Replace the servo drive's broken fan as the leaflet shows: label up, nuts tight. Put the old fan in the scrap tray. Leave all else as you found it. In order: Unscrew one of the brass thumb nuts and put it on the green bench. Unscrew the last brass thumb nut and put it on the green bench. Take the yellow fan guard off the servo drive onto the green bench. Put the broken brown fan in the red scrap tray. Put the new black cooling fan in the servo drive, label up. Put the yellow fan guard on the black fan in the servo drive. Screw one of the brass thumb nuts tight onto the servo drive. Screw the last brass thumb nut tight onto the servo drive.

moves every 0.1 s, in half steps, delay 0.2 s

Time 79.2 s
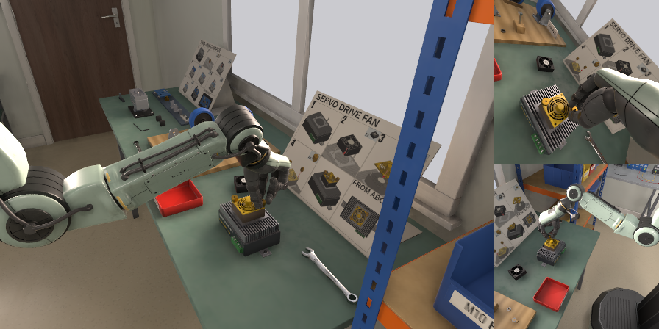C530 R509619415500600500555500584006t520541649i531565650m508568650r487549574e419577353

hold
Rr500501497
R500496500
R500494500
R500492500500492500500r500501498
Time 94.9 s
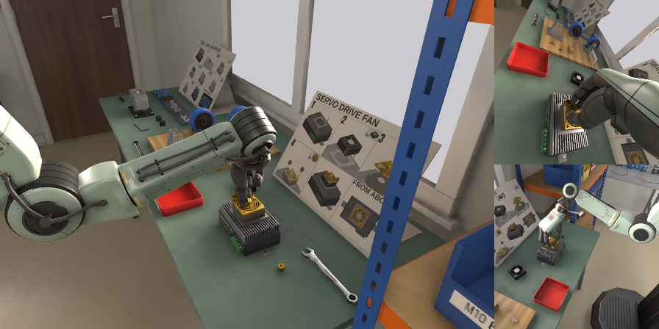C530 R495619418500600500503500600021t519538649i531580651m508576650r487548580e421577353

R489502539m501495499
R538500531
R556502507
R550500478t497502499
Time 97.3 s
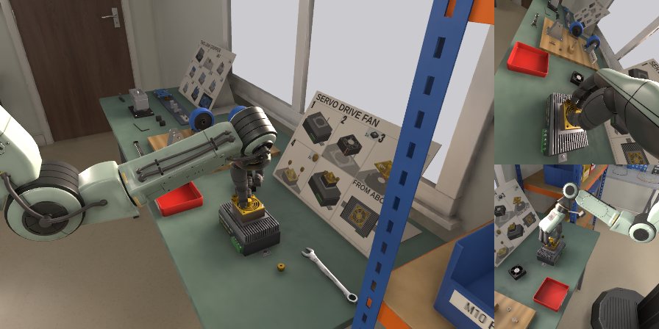C530 R497619418500600500503500600020t519537648i531577650m509575649r487548580e424576355

R490504538m500495499
R538500531
R555502508
R548500479t497502499
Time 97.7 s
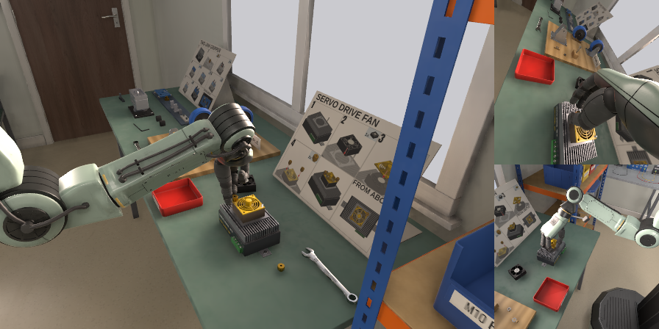C530 R490619422500600500502500600019t519537649i531575650m508576650r487548580e418578354

R524498463t497505498
R465498469
R423498490
R444502517
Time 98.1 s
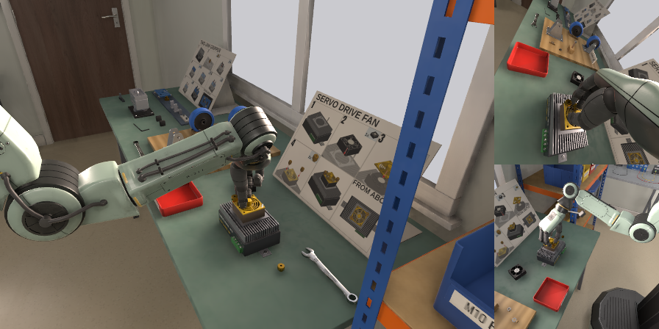C530 R497619418500600500503500600020t519537649i531577650m508575650r487548580e424576355

R490504538
R538500531m500497499
R555502508
R548500479t497502500
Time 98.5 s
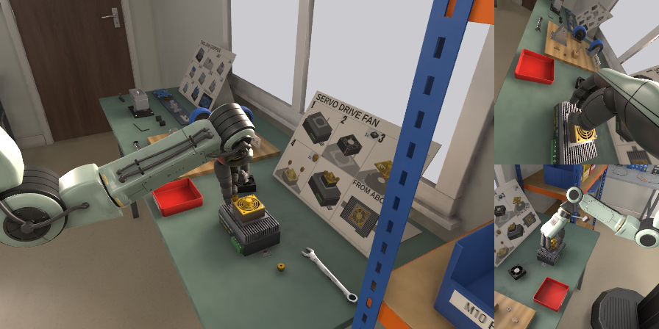C530 R490619422500600500502500600019t520537648i531575650m508575650r487548580e418578354

R524498463t496505499
R465498469t499501500
R426498488
R456502507t501500500m500501500
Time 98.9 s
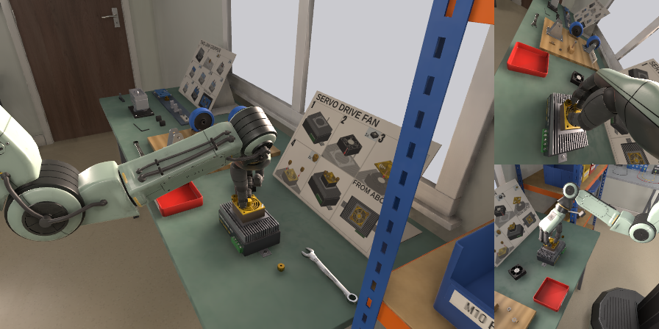C530 R495619418500600500503500600021t519537648i531581651m508575650r487548580e421577353

R506504519
R526502515m500494498
Rm500498499
Rm500499500
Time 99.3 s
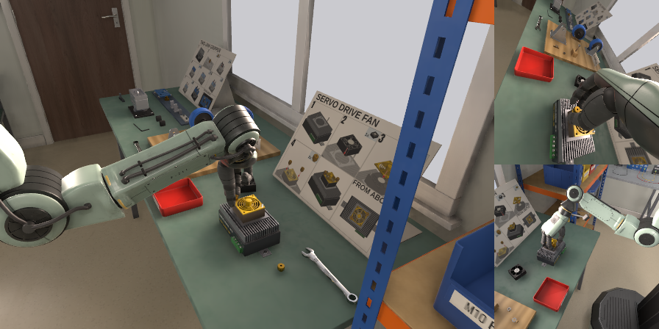C530 R492620420500600500503500600019t519537648i531575650m508576650r487548580e420577354

hold
hold
hold
R489500512
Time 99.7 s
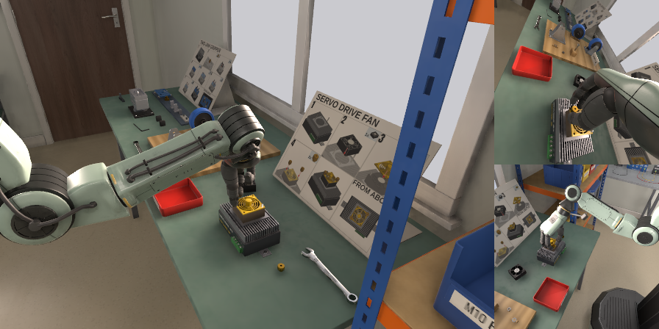C530 R492619420500600500503500600019t519537648i531575650m508575650r487548580e420577354

R482500521
R509500516
R540500503
R548500479t498505499
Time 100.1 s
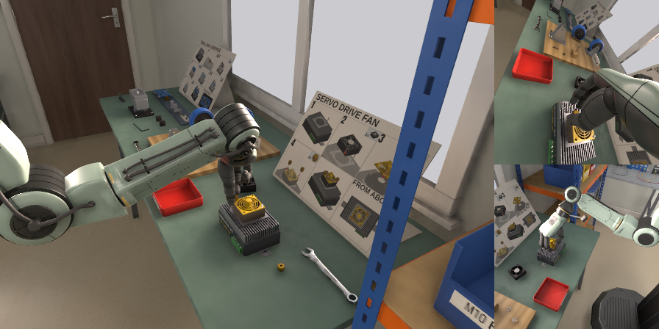C530 R491620423500600499502501600023t522533649i531575650m508575650r487548580e420577355

R528500462t497506499
R470500468t499502500
R423498490
R442500519t500499500
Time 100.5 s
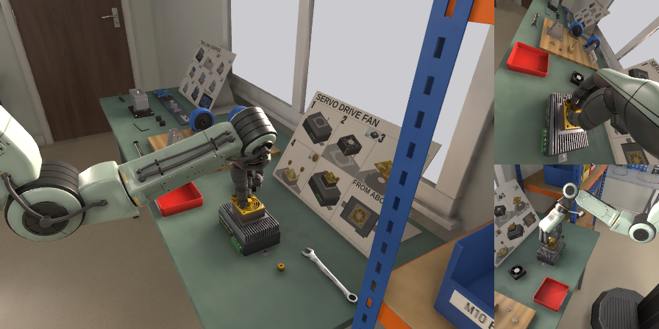C530 R497620418500600500503500600019t520538648i531577650m508575650r487548580e424576355

R489502539
R538500531
R556502507
R550500478
